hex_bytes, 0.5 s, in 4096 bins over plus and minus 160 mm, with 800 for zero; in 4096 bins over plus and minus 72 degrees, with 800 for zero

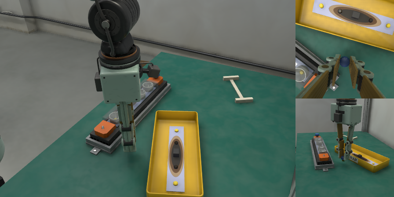R -72 517 549, 0 100 0, 4 0 -100, 25. Camera 578, -2 57 82, 100 4 0

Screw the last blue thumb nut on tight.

7A47B7665801803372E34
